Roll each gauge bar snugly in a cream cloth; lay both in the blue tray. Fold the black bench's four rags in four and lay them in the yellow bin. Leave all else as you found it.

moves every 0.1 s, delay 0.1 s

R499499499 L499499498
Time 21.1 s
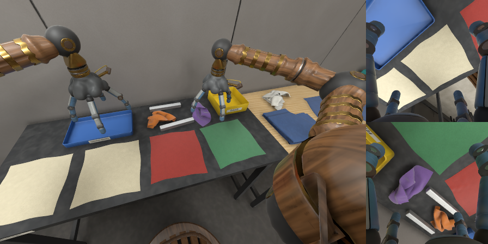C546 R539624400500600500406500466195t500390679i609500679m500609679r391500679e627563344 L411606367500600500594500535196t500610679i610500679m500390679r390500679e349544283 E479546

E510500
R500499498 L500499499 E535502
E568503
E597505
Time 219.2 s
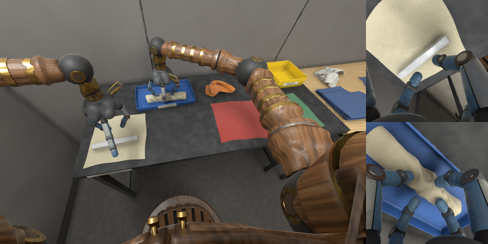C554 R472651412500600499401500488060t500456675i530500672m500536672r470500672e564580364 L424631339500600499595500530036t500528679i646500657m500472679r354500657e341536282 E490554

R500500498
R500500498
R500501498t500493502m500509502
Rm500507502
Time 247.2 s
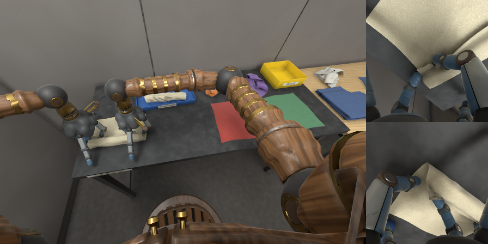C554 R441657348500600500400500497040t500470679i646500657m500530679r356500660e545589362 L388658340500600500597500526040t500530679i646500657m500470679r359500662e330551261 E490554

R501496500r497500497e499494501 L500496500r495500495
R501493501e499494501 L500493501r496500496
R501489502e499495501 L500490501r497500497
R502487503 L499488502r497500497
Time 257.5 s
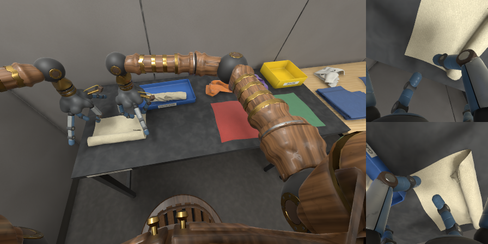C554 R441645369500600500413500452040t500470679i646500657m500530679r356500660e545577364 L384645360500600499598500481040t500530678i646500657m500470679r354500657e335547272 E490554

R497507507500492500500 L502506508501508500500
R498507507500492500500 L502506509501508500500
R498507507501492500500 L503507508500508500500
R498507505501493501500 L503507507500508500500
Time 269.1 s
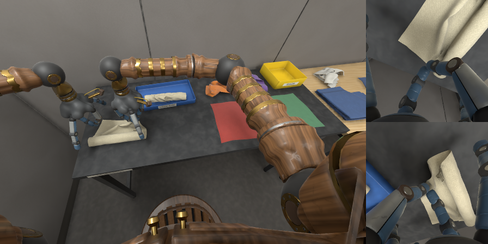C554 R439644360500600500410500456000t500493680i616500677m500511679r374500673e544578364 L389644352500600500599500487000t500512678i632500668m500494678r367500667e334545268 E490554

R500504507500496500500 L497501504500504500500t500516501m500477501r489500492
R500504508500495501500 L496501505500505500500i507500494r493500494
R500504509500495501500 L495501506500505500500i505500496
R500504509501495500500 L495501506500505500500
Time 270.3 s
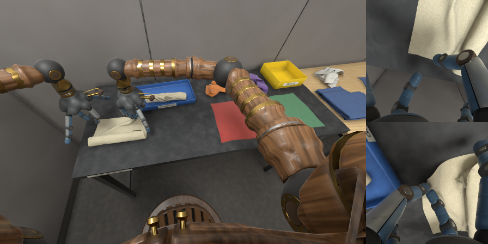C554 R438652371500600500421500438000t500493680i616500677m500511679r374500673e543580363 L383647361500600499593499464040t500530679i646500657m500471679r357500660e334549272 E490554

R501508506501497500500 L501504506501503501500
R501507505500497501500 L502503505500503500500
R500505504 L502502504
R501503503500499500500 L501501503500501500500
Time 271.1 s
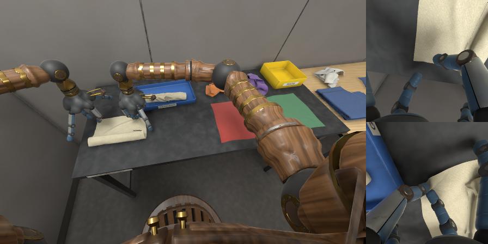C554 R438657375500600500426500433000t500493680i616500677m500511679r374500673e542583363 L383650365500600499592500460040t500530679i646500657m500471679r357500660e336551276 E490554

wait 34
L502501500
L503503500
L504504501
L504505501
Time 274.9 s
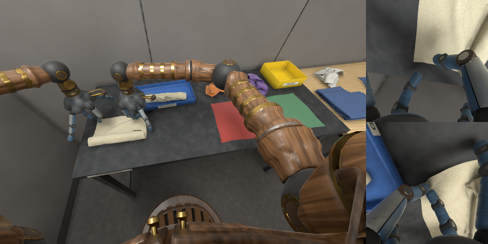C554 R438657375500600500426500433000t500493680i616500677m500511679r374500673e542583363 L383651365500600500592500460040t500530679i646500657m500471679r357500660e336552276 E490554

L504506501
L504506501
L505507501
L505507501
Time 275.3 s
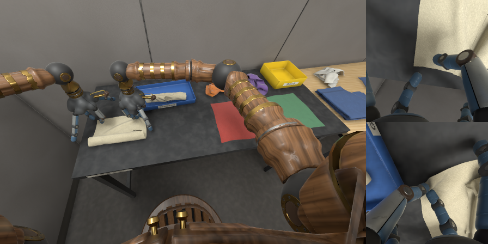C554 R438657375500600500426500433000t500493680i616500677m500511679r374500673e542583363 L385654366500600500592500460040t500530679i646500657m500471679r357500660e336553278 E490554

L505506501
L505506502
L504505502
L503504501
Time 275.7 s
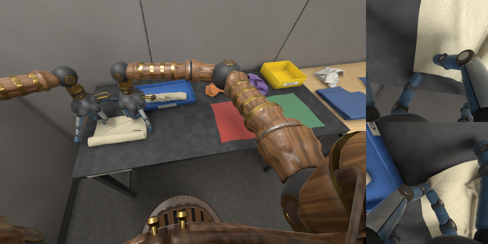C554 R438657375500600500426500433000t500493680i616500677m500511679r374500673e542583363 L386657367500600499592500460040t500530679i646500657m500471679r357500660e337556280 E490554

L502503500
L502502500
hold
L502499499
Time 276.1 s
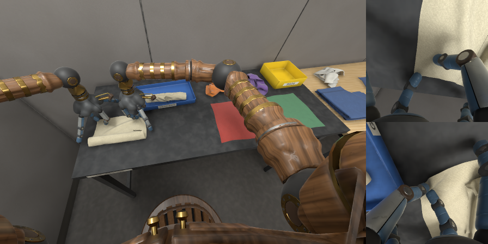C554 R438657375500600500426500433000t500493680i616500677m500511679r374500673e542583363 L387659367500600500592500460040t500530679i646500657m500471679r357500660e337557281 E490554

hold
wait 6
L501500499
L501501499
L501501499
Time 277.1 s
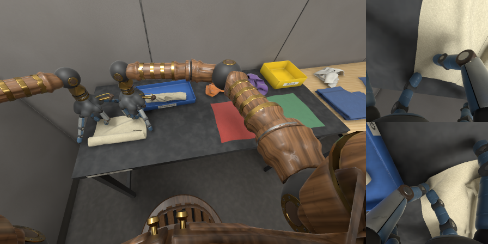C554 R438657375500600500426500433000t500493680i616500677m500511679r374500673e542583363 L387659367500600500592500460040t500530679i646500657m500471679r357500660e337557281 E490554

L501501499
hold
Lm500499501
hold
hold
L501501499
hold
Lt500501501
hold
Lm501498501
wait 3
Lt500502500m500498501
Lm500497501
Lt500498500m500501501r497500497
L502501499t500496501m500504501
Lt500496500
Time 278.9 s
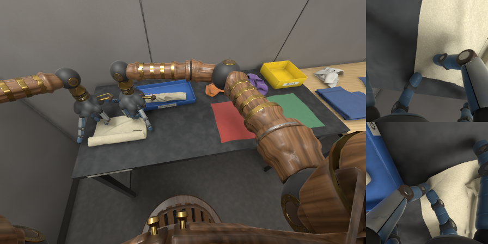C554 R438657375500600500426500433000t500493680i616500677m500511679r374500673e542583363 L387660368500600500592500460039t500529679i646500657m500471678r357500660e337557281 E490554

Lt500495500m500505500
Lt500495500m500505500
Lt500495500m500504500
Lt500495500m500504500
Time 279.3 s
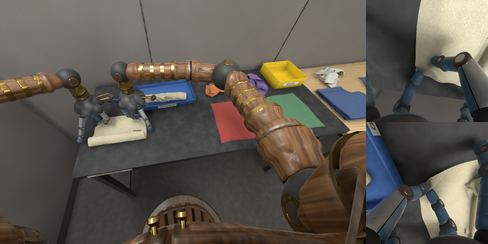C554 R438657375500600500426500433000t500493680i616500677m500511679r374500673e542583363 L387660368500600500592500460026t500523679i646500657m500478679r358500661e337557281 E490554

Lt500495500m500504500
Lt500497500m500504500
L500501499t500501500m500504500
Lm500504500
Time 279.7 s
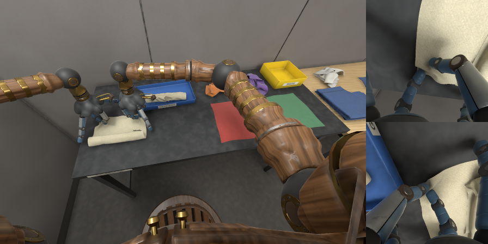C554 R438657375500600500426500433000t500493680i616500677m500511679r374500673e541583363 L387659368501600500591499460017t500519679i646500657m500483679r358500661e337557281 E490554

Lm500504500
L501502499m500504500
Lm500504500
Lm500504500
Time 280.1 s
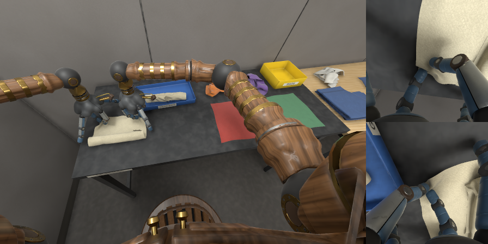C554 R438657375500600500426500433000t500493680i616500677m500511679r374500673e542583363 L387660368500600500592499460013t500520679i646500657m500488678r358500661e337557281 E490554

Lm500504500
Lm500504500
L500501499m500505502
Lm500504502
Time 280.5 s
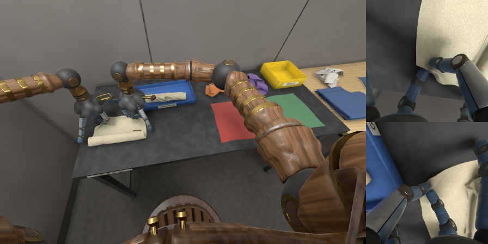C554 R438657375500600500426500433000t500493680i616500677m500511679r374500673e542583363 L387660368500600500592499460007t500520679i646500657m500493678r358500661e337557282 E490554

Lt500499500m500504501
Lt500493497i497500503m500506495r498500498
Lt500488494i493500506m500512490r501500501
L502502499t500485492i493500506m500517487r505500504
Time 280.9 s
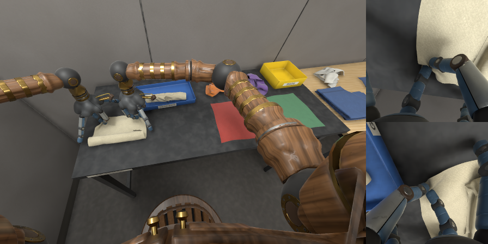C554 R438657375500600500426500433000t500493680i616500677m500511679r374500673e542583363 L387660368500600500592500460000t500519679i646500658m500500678r358500661e337557281 E490554

Li492500506m500518488r507500506
Li492500506r508500506
Li492500506r507500505
L502502498i492500505
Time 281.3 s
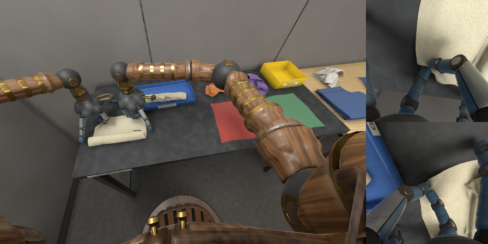C554 R438657375500600500426500433000t500493680i616500677m500511679r374500673e542583363 L387660368500600500592500460000t500517678i635500666m500499678r368500669e337557282 E490554

Li492500505r501500501
L502501498i492500505
Li492500505r499500499
Li492500504
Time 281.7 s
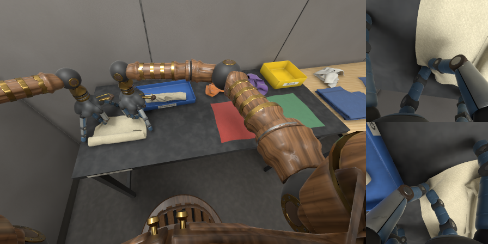C554 R438657375500600500426500433000t500493680i616500677m500511679r374500673e542583363 L388660367500600500592500460000t500517678i627500672m500499678r371500671e337557281 E490554

L502502498i495500502r501500500
L503502498i497500501r503500502
Li496500501r505500503
hold
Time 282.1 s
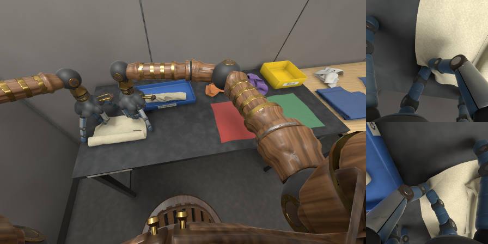C554 R438657375500600500426500433000t500493680i616500677m500511679r374500673e542583363 L388660367500600500592500460000t500517678i619500676m500499678r372500672e337557282 E490554

Li498500501r502500501
Lr501500501
Lr501500500
Lr501500500
Lr499500499
Lr502500501
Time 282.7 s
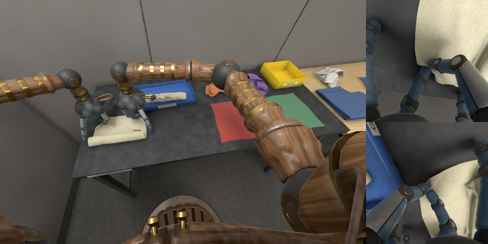C554 R438657375500600500426500433000t500493680i616500677m500511679r374500673e542583363 L388660367500600500592500460000t500517678i616500677m500499678r378500675e337557282 E490554

Lr504500502
Lr503500501
Lr502500501
Lr502500501
Lr503500501
hold
hold
Lr501500500
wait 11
R501497499 L502500498
R501495498 L502497498
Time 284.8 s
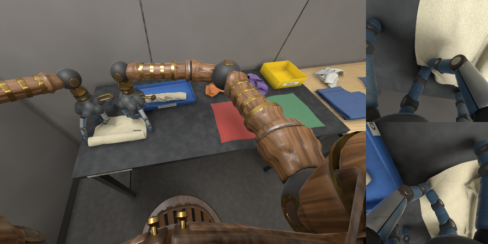C554 R438657375500600500426500433000t500493680i616500677m500511679r374500673e542583363 L388660367500600500592500460000t500517678i616500677m500499678r384500677e337557282 E490554

R501492497 L501492499500501500500
R501490496 L500489499
R502489494500502500500 L500487497
R502490492500504500500 L501487496
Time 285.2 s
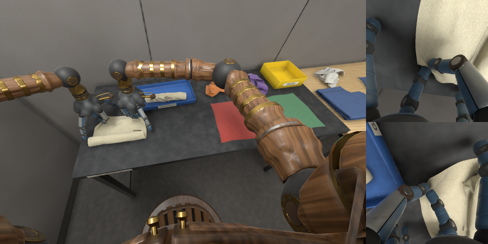C554 R438654374500600500426500433000t500493680i616500677m500511679r374500673e542582363 L388657367500600500591500459000t500517678i616500677m500499678r384500677e337556281 E490554

R502490491500504500500 L501487494500497500500
R502491491500505500500 L502489492500495500500
R503492491500505500500e499494501 L502490491500494500500
R503492490500505500500e499494501 L502490490500494500500
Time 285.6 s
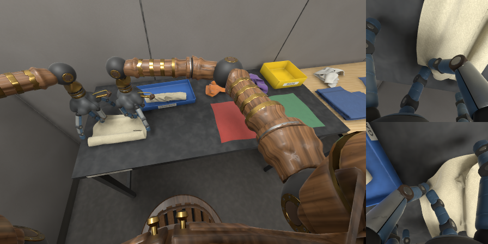C554 R438650371500600500421500439000t500493680i616500677m500511679r374500673e543580363 L388652365500600500593500462000t500517678i616500677m500499678r384500677e336552278 E490554

R503492490500505500500e499498500 L502490490500495500500
R502492489500505500500 L503491490500495500500
R502493489500504500500 L503493489500495500500
R503494489499504500500 L503493489500495500500
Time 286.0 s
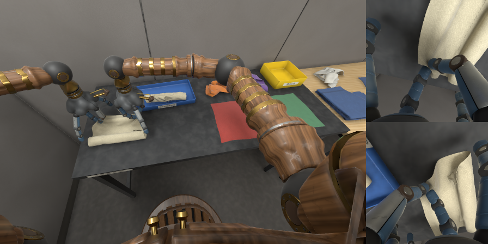C554 R439647366500600501416500445000t500493680i616500677m500511679r374500673e543578363 L389648360500600500596500471000t500517678i616500677m500499678r384500677e335549275 E490554

R503494489499505500500 L503493488500495500500
R503494489500505500500 L502493488499495500500
R503495489500504500500 L503493488499495500500
R503495489500504500500 L503494488500495500500
